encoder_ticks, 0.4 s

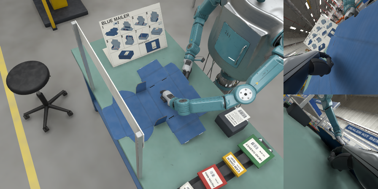R joints -9 33 -40 113 -26 -14 42, 347 -70 -11, 44 33 -84, 67 51 54, 0, tips 33 78 94, 29 110 121, 5 40 64. L joints 61 14 -67 46 110 -54 -92, 557 25 25, 15 -26 -95, 7 96 -25, 0, tips 32 -78 95, 29 -110 121, 6 -40 64. Torso joints 352. Base. Camera 1007 574 1135, -27 -49 -83, -88 48 0
1947,2422,1588,3333,1755,1893,2526,0,33,78,94,29,110,121,5,40,64,2739,2203,1288,2568,3299,1433,1006,0,32,-78,95,29,-110,121,6,-40,64,352,0,0,2048

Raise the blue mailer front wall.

1962,2425,1583,3326,1765,1892,2528,0,33,78,94,29,110,122,5,40,64,2729,2118,1325,2383,3322,1398,864,0,32,-78,95,29,-109,121,5,-41,64,352,0,0,2048
